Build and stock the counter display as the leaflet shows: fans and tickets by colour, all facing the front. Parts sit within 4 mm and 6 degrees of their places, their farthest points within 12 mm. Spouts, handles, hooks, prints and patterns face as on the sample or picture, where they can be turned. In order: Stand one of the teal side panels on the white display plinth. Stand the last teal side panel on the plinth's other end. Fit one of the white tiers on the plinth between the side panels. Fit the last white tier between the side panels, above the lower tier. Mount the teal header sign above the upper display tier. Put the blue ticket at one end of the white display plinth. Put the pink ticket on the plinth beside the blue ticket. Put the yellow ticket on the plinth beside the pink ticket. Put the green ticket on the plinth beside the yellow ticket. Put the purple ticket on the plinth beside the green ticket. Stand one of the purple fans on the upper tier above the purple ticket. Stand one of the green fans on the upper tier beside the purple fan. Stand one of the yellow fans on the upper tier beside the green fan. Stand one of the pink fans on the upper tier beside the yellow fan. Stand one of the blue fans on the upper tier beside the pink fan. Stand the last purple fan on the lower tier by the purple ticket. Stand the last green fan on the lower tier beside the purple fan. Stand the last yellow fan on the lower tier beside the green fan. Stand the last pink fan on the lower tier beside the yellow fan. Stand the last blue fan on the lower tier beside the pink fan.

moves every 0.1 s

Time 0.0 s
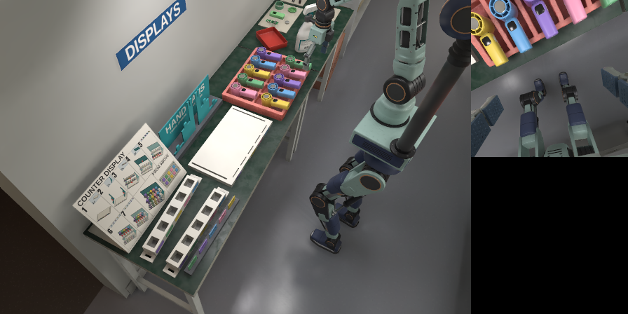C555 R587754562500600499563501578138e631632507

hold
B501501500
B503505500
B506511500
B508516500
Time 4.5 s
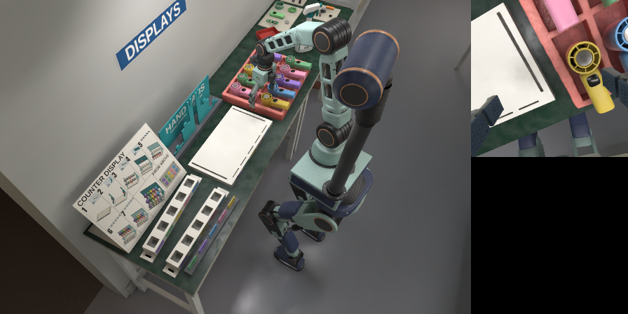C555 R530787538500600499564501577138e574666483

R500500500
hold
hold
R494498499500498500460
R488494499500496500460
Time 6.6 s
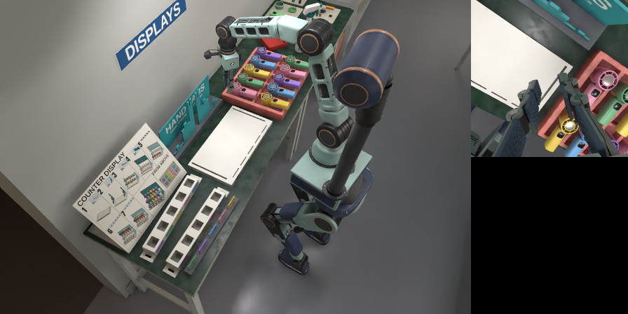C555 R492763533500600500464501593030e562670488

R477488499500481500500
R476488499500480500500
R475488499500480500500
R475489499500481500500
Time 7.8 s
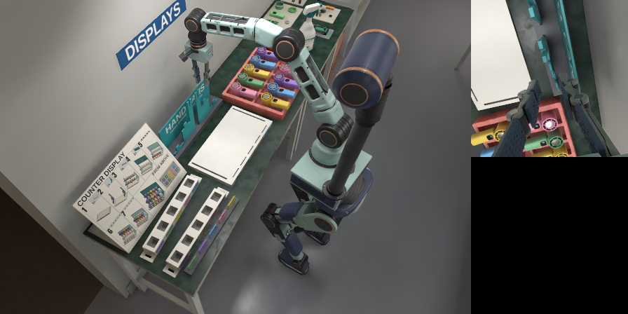C555 R464755532500600500411500545030e544684497

R499500500500500500500
R500500500
R500501500500500500492
R501505501
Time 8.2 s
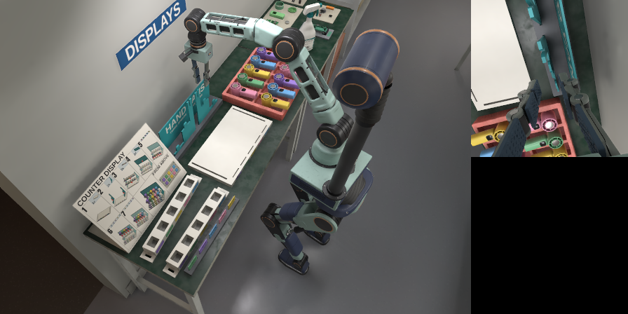C555 R464755532500600500411500545030e544684497

R500511501
R500522501
R500532501
R500536502500501500500
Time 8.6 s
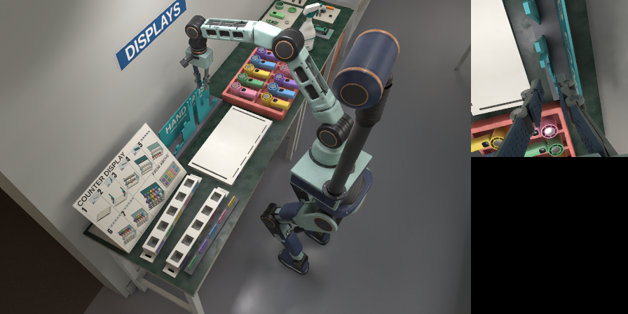C555 R464762532500600500411500545022e544685498

R500536501
R500535500
R500533500
R500533500
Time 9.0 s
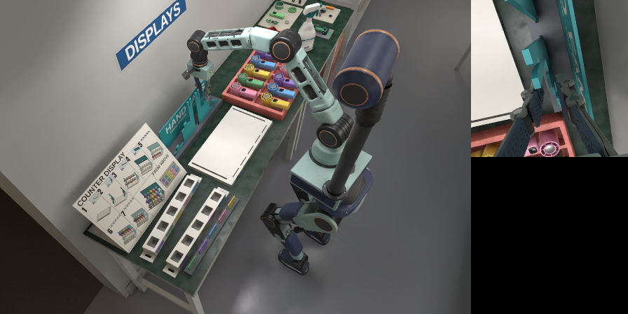C555 R464779533500600500411500546022e542687500

R500530500
R500524500
R500515500
R500507500
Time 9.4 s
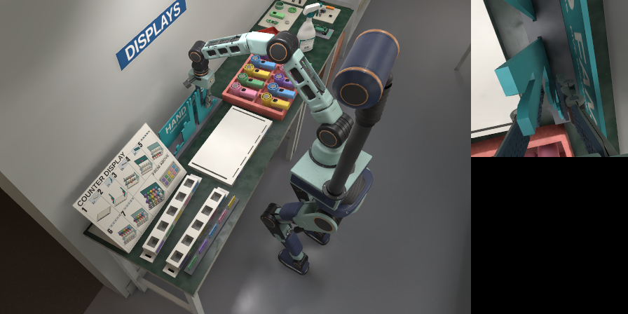C555 R464790532500600500411500546022e540690501

hold
hold
R500500500500500500478
hold
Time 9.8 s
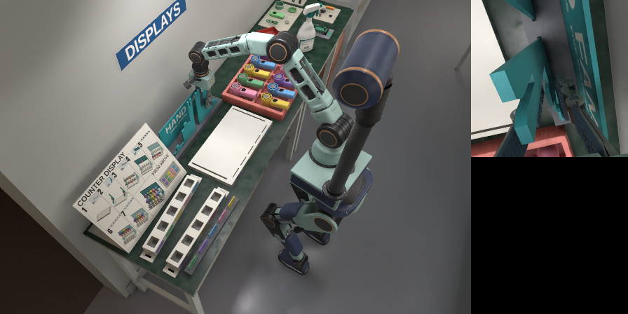C555 R464790533500600500411500546021e540690502

hold
hold
hold
hold
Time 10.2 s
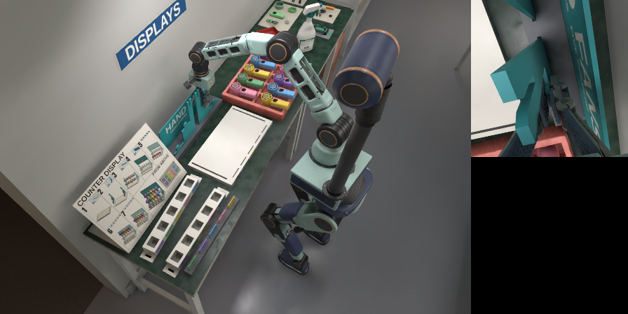C555 R464790533500600500411500546004e540690502

hold
hold
R500493500
R500485500
R501475500
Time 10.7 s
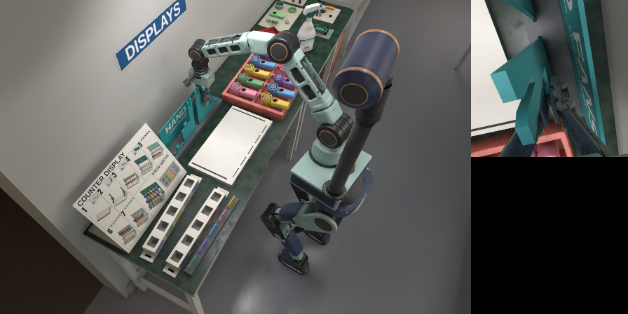C555 R464786533500600500411500546004e541689501

R502470500500502500500
R506470500500508500500
R511476499500514500500
R518484499500517500500
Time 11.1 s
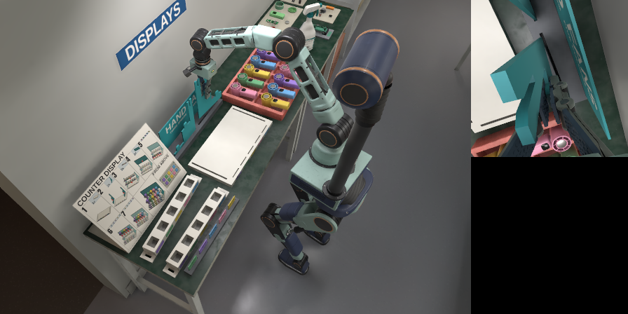C555 R466775532500600500417500556004e545684498

R522489499500518500500
R525494499500519500500
R526498499500519499500
R526501499499519500500
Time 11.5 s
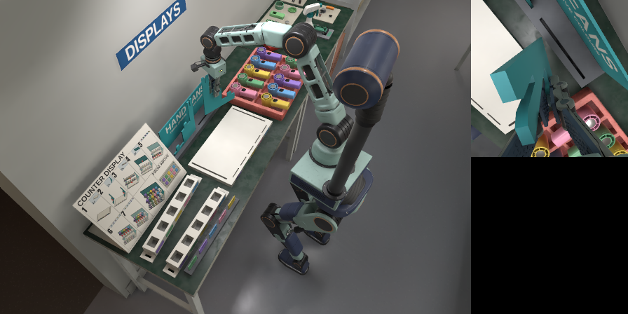C555 R478773532500600500439500579004e552677494

R526503500500519500500
R526505501500518500500
R524506500500518500500
R525506501500519499500
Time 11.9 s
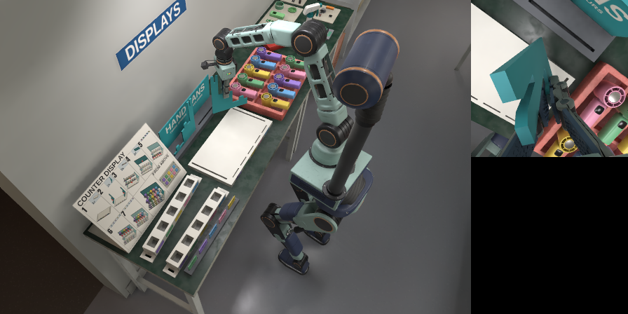C555 R489775532500600501464499593004e559672490

R525505500499519499500
R526504501499519500500
R526502501500518500500
R526501500500518500500
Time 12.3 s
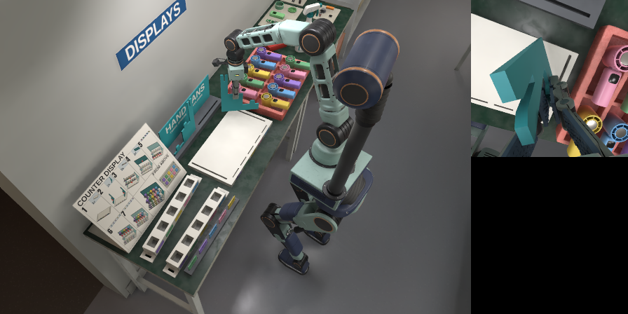C555 R499776533500600500488500599004e564669486

R526500499500519500500
R526499499500519500500
R526498498500519500500
R526499497500519499500
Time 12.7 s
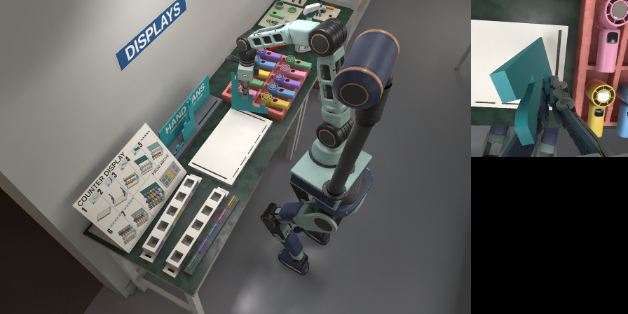C555 R511776532499600500517500599004e571666482

R525500497500518499500
R523502498500517500500
R521504498500516500500
R516508498500511500500
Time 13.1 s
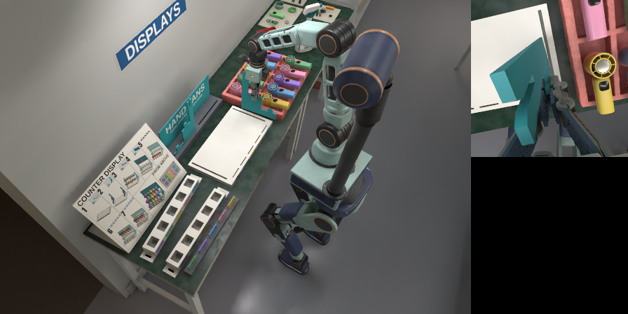C555 R522777531500600501545500590004e576664477

R510509499500506500500
R505506499
hold
R500500500
hold
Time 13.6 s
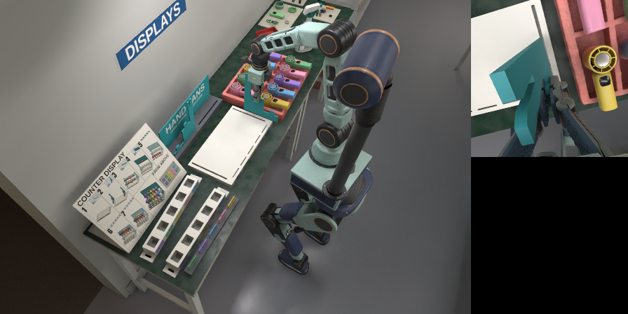C555 R524780531500600500548500588004e576663477

R499501501
R492502504499500499500
R484504509498500497500
R477506513498501496500
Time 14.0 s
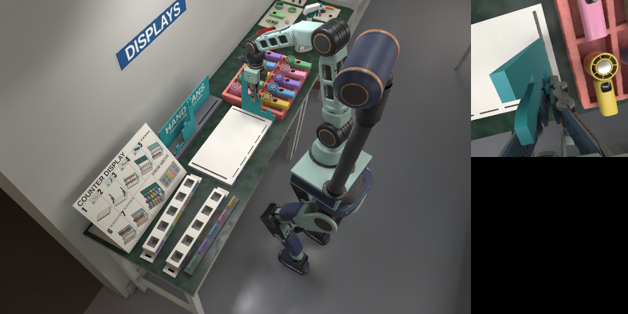C555 R519781533503600498548500588004e572665481

R474507514498501496500
R476506513499500497500
R481506511499500498500
R488506507499500499500
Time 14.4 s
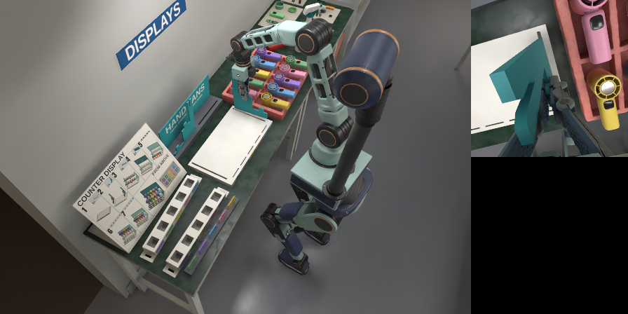C555 R510784539508600496548500588004e562671489

R494507503
R498507501500500500500
R499507500
R497506501
